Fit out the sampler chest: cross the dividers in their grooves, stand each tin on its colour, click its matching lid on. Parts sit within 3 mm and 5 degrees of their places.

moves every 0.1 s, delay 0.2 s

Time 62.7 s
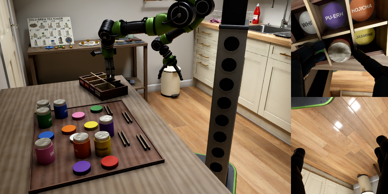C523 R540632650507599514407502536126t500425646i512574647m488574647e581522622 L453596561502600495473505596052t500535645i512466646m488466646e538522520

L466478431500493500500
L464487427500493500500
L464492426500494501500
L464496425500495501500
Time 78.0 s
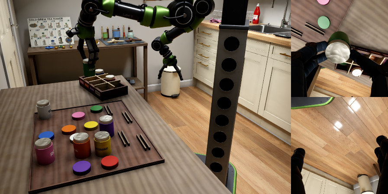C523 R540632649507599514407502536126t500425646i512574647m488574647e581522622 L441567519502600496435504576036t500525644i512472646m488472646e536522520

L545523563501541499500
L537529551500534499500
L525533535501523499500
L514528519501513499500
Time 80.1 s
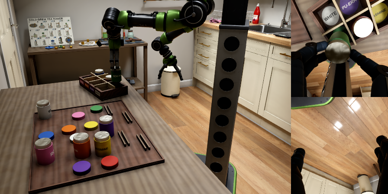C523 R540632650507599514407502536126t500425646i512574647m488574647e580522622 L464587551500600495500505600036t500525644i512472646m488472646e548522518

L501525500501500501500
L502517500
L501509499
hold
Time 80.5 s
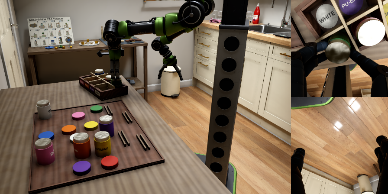C523 R540632650507599514407502536126t500425646i512574647m488574647e580522622 L464599551500600495500505600036t500525644i512472646m488472646e546522518

hold
hold
Lt500475491i500524492m500523493
L501501500t500491497i500509498m500508498
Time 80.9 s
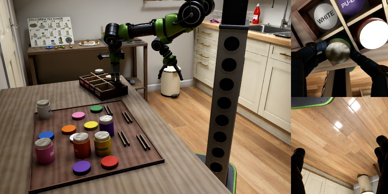C523 R540632650507599514407502536126t500425646i512574647m488574647e580522622 L464601550500600496500504600036t500525644i512472646m488472646e546522519

L501500500t500501500i500499500m500499500
Lt500502500i500498500m500498500
L501499500t500503500i500497500m500497500
L501497499t500503500i500496500m500496500
L501486495500499500500t500506501i500496500m500495500
L501474487500497500500t500506501m500497500
L501465469500493500500
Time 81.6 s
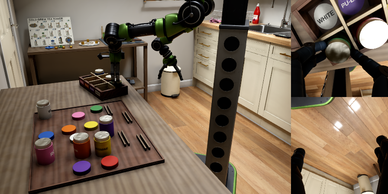C523 R540632650507599514407502536126t500425646i512574647m488574647e580522622 L464601550500600496500504600045t500530644i512467646m488468646e546522518

L502464450500488500500
L502470433500484500500
L503479424500481500500
L503486420500479500500
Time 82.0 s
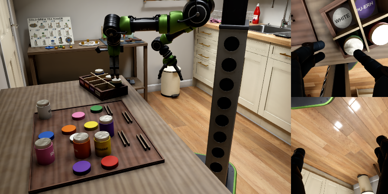C523 R540632650507599514407502536126t500425646i512574647m488574647e580522622 L464590539500600496490504599052t500535645i512465646m488466646e550521519

L502492419500478500500
L502495418499479500500
L502498417499479499500
L502499417499481499500
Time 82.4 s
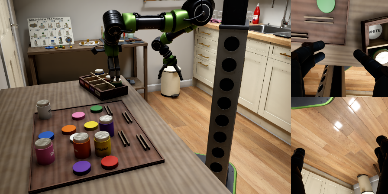C523 R540632649507599514407502536126t500425646i512574647m488574647e580522622 L464585509500600498463502593053t500535645i512465646m488466646e550521526

L503500417499482499500
L502500417499484500500
L502500417499486500500
L502500417500488500500
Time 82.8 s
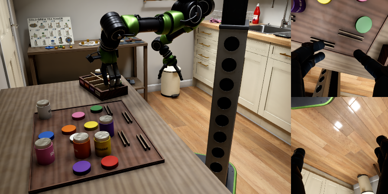C523 R540632649507599514407502536126t500425646i512574647m488574647e580522622 L465584480502600498444502583053t500535645i512465646m488466646e539522523

L503500417500490500500
L503501418499491500500
L503503419499493500500
L502507422499495500500
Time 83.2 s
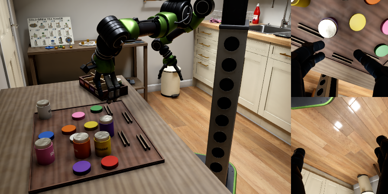C523 R540632649507599514407502536126t500425646i512574647m488574647e580522622 L465585455501600499435502576053t500535645i512465646m488466646e530522513

L502510427500496500500
L502515444
L502517462
L502513482
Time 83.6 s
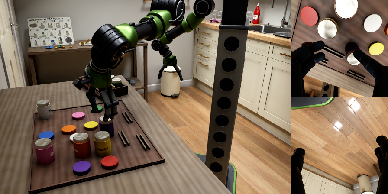C523 R540632649507599514407502536126t500425646i512574647m488574647e580522622 L465589426502600499430501571053t500535645i512465646m488466646e518515488

L502506493
hold
hold
hold
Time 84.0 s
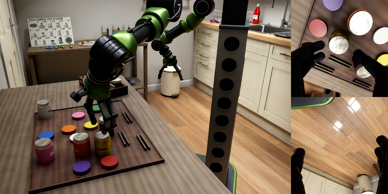C523 R540632649507599514407502536126t500425646i512574647m488574647e580522622 L465592422502600499430502571053t500535645i512465646m488466646e516512483

L501510501
L501521501500499501500
L501525501
L501521501
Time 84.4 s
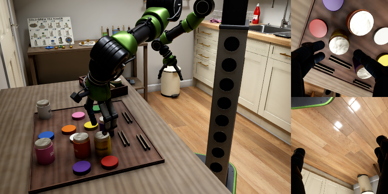C523 R540632649507599514407502536126t500425646i512574647m488574647e580522622 L465594422502600499430502571053t500535645i512465646m488466646e516512483

L501512501
hold
hold
hold
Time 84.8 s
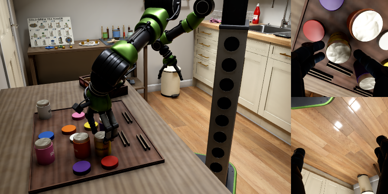C523 R540632649507599514407502536126t500425646i512574647m488574647e580522622 L465601422501600499429501570053t500535645i512465646m488466646e515510480

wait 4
L501498501
hold
hold
hold
Lt500496501i500504501m500504501
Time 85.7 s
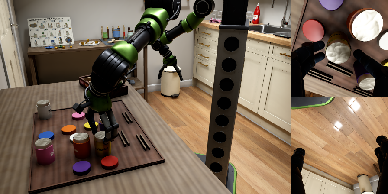C523 R540632649507599514407502536126t500425646i512574647m488574647e580522622 L465601422501600499429501570053t500535645i512465646m488466646e515511480

Lt500490501i500511501m500510501
Lt500491498i500507499m500507499
Lt500498500i500502500m500502500
Lt500491497i500507498m500506498
Lt500479493i500517495m500517495
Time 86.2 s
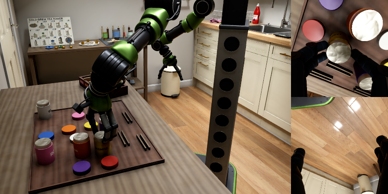C523 R540632649507599514407502536126t500425646i512574647m488574647e580522622 L465601422501600499429501570041t500529645i512471647m488471647e515511480

Lt500466485i500528491m500528491
Lt500463482i500531488m500531489
L502496501
L502485502t500466484
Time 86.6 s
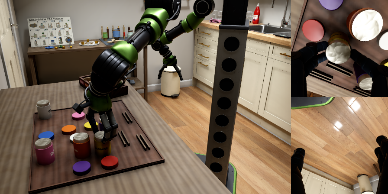C523 R540632649507599514407502536126t500425646i512574647m488574647e580522622 L465601422501600499429501570037t500526644i512472646m488472646e515511480

L501470505i500530489m500530489
L499452513499502500500m500529489
L498440524499503500500
L496438540500505500500t500467485m500529490
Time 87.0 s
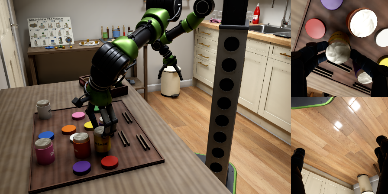C523 R540632649507599514407502536126t500425646i512574647m488574647e580522622 L465595423501600499429501570037t500526644i512472646m488472646e516512482

L494444554500507500500
L492456566500509499500
L491467573500511499500
L491478578500513499500
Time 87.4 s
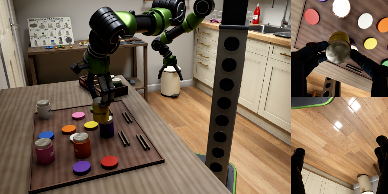C523 R540632649507599514407502536126t500425646i512574647m488574647e580522622 L463573439501600497435503576037t500526644i512472646m488472646e522519499

L491486581501515500500
L491492582501517500500
L490496582501518500500
L490498581500520500500
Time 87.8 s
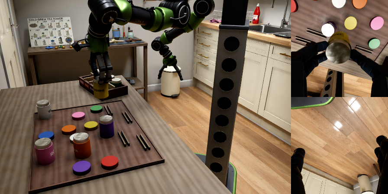C523 R540632649507599514407502536126t500425646i512574647m488574647e580522622 L460568463501600497446503584037t500526644i512472646m488472646e527521510

L490500581500521500500
L490500581500522500500t500468486i500529490m500528490
L490500582501522500500
L490500582501523500500
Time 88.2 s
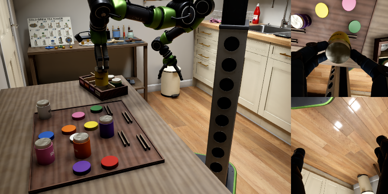C523 R540632649507599514407502536126t500425646i512574647m488574647e580522622 L457567491501600496467505594037t500526644i512472646m488472646e535522519

L490500582501523500500
L491500582501523500500
L490501582501523500500
L490501582501522501500
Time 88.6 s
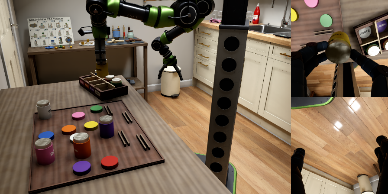C523 R540632649507599514407502536126t500425646i512574647m488574647e580522622 L453567522500600495497505600037t500526644i512472646m488472646e538522521

L490502582501521501500
L490505582501519500500
L490509581501517500500
L491518576501515500500
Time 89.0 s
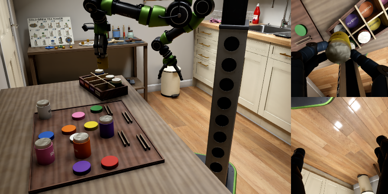C523 R540632649507599514407502536126t500425646i512574647m488574647e580522622 L450568550499600495522506597037t500526644i512472646m488472646e531522521

L492526568501512500500
L494531549501509501500
L497530530
L499521513
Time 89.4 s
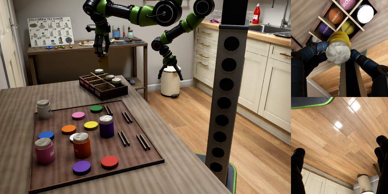C523 R540632650507599514407502536126t500425646i512574647m488574647e581522622 L447574571499600495535506593037t500526644i512472646m488472646e523521525

L500510505500501500500
hold
L501500500
hold
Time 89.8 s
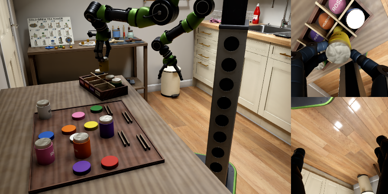C523 R540632650507599514407502536126t500425646i512574647m488574647e581522621 L446581577498600495538506592037t500526644i512472646m488472646e520521528

hold
hold
hold
L500500499
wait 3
L501510499
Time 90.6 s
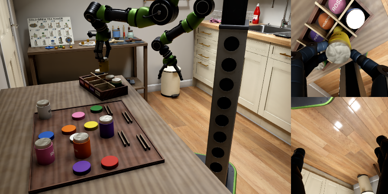C523 R540632650507599514407502536126t500425646i512574647m488574647e581522621 L446581577498600495538506592037t500526644i512472646m488472646e519520528

L501521498501500500500
L501532498
L501536498
L501536499
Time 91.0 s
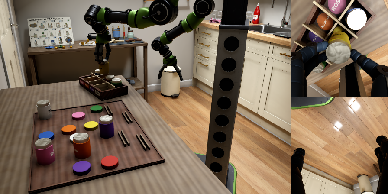C523 R540632650507599514407502536126t500425646i512574647m488574647e581522621 L446586577498600495538505592037t500526644i512472646m488472646e519520528

L501532499
L501525500
L501517500501500501500
L501509500t500469487i500529489
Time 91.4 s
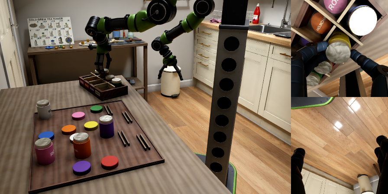C523 R540632650507599514407502536126t500425646i512574647m488574647e581522621 L446599576498600495538505592037t500526644i512472646m488472646e517520529

hold
hold
hold
Lt500483495i500515496m500515496
L501501500t500499500i500501500m500501500
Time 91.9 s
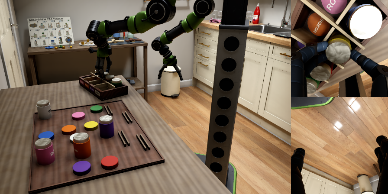C523 R540632650507599514407502536126t500425646i512574647m488574647e581522621 L446601577497600496538504592040t500527644i512471647m488471646e517520529

L501500500t500501500i500499500m500499500
Lt500503500i500497500m500498500
L501499499t500503500i500497500m500497500
L501497499t500505500i500496500m500496500
L501485497500499500500t500506501i500496500m500495500
L501472492500497500500m500497500
L502465474500492500500
L503467454500487500500
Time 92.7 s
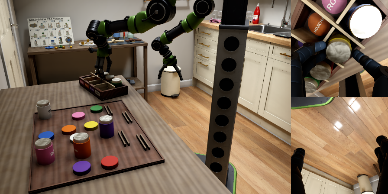C523 R540632650507599514407502536126t500425646i512574647m488574647e581522621 L446599576498600496538504592050t500533645i512466647m488466646e518520528

L503478435500481500500
L503489424500476500500
L503497419500473499500
L504500418500472499500
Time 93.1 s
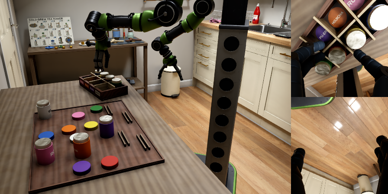C523 R540632650507599514407502536126t500425646i512574647m488574647e581522621 L446589560498600497522504597053t500535645i512465646m488466646e528522522

L504500419500471500500
L503500419499470500500
L503500418499470500500
L504500417499470500500
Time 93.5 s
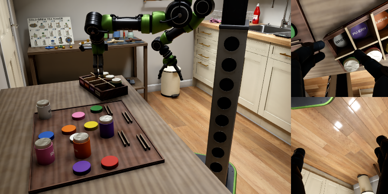C523 R540632649507599514407502536126t500425646i512574647m488574647e581522621 L447588536500600497493503600053t500535645i512465646m488466646e534522520

L504500417499470500500
L504500417499470500500
L503500418499471500500
L503500418499471500500
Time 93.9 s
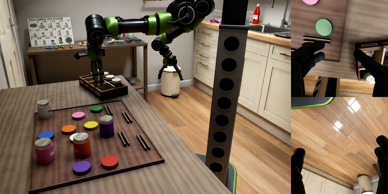C523 R540632649507599514407502536126t500425646i512574647m488574647e580522622 L448588508501600498459502591053t500535645i512465646m488466646e536522520

L503500417499473500500
L504500417499474500500
L504500417499475500500
L503500417499476500500
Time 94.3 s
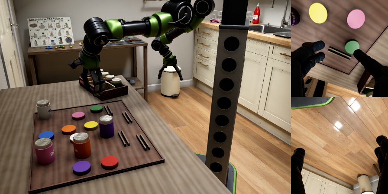C523 R540632649507599514407502536126t500425646i512574647m488574647e580522622 L448588480502600499430502572053t500535645i512465646m488466646e530522516

L503500417499478500500
L503501418499479500500
L504502421499481500500
L504504426499483501500
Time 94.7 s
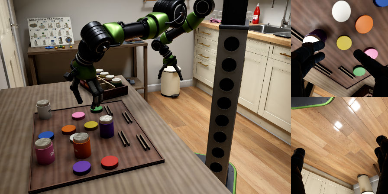C523 R540632649507599514407502536126t500425646i512574647m488574647e580522622 L449589451502600499413502549053t500535645i512465646m488466646e522520505

L503506440499487501500
L503507456499491501500
L502505476499495500500
L502502490
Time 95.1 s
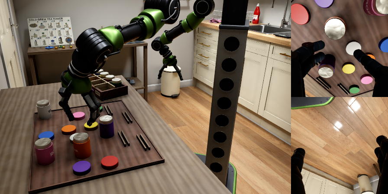C523 R540632649507599514407502536126t500425646i512574647m488574647e580522622 L450590425502600500405502530053t500535645i512465646m488466646e514514489

hold
hold
hold
hold
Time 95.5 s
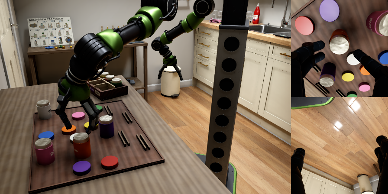C523 R540632649507599514407502536126t500425646i512574647m488574647e580522622 L450592419502600500403502526053t500535645i512465646m488466646e512512484

hold
L501510501
L501521502
L500525502
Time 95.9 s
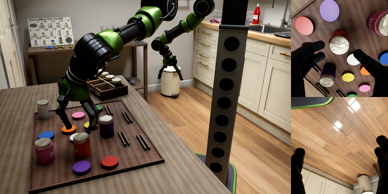C523 R540632649507599514407502536126t500425646i512574647m488574647e580522622 L450593419502600499403502526053t500535645i512465646m488466646e512511484

L500521501
L501512501
L502505501
hold
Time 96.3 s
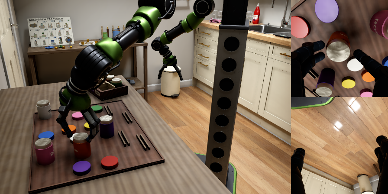C523 R540632649507599514407502536126t500425646i512574647m488574647e580522622 L450600419502600500403502526053t500535645i512465646m488466646e510510481

hold
hold
hold
hold
L501498501
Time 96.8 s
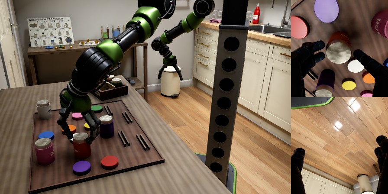C523 R540632649507599514407502536126t500425646i512574647m488574647e580522622 L450601419502600499403502526053t500535645i512465646m488466646e510509481

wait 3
Lt500496500i500504500m500504500
Lt500493500i500507500m500507500
Lt500490498i500508499m500507499
Lt500498500i500502500m500502500
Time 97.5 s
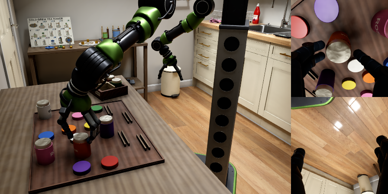C523 R540632649507599514407502536126t500425646i512574647m488574647e580522622 L450601420502600499403502526050t500534645i512467647m488467646e510510481

Lm500504500
Lt500487497i500511498m500510498
Lt500472490i500522494m500521494
Lt500462481i500531489m500529489
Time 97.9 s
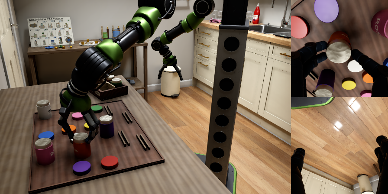C523 R540632649507599514407502536126t500425646i512574647m488574647e580522622 L450601420502600499403502526042t500530645i512470646m488471646e510510481

L501497501t500464482
L500485504i500531488m500530489
L500471511t500467485
L498459529500501500500
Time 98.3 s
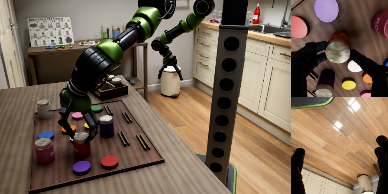C523 R540632649507599514407502536126t500425646i512574647m488574647e580522622 L450601420502600499403502526036t500525644i512471646m488472646e510510481

L496456549
L493462567500503500500
L491471576500503499500
L491481581501505499500
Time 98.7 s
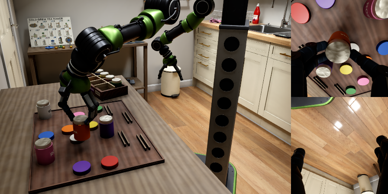C523 R540632649507599514407502536126t500425646i512574647m488574647e580522622 L448588430502600499404502526036t500525644i512471646m488472646e515515491

L491488583501506499500
L491493584501507500500
L491497584500508500500
L491498584500509500500
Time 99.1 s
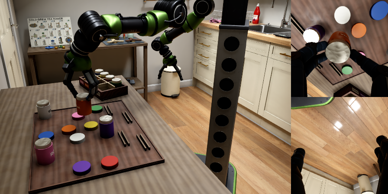C523 R540632649507599514407502536126t500425646i512574647m488574647e580522622 L445581462503600499406503533036t500525644i512471646m488472646e526521512

L491499584501510500500
L491499583501511500500
L490499583501511500500
L490500583500512500500t500468486i500530489m500529489
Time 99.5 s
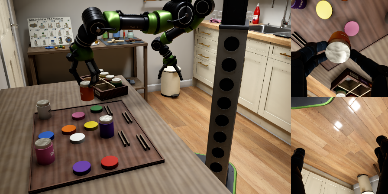C523 R540632649507599514407502536126t500425646i512574647m488574647e580522622 L442581487503600498409504542036t500525644i512471646m488472646e532522518

L490499583501512500500
L491500584501512500500
L490499584501511500500
L490499584501511500500
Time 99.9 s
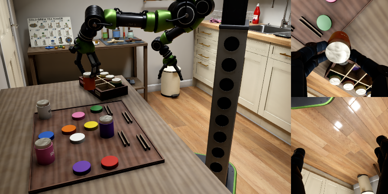C523 R540632649507599514407502536126t500425646i512574647m488574647e580522622 L438581516504600497416505554036t500525644i512471646m488472646e537522520

L490499583500510500500
L490500581500509500500
L491500577500508500500
L492499564501506500500
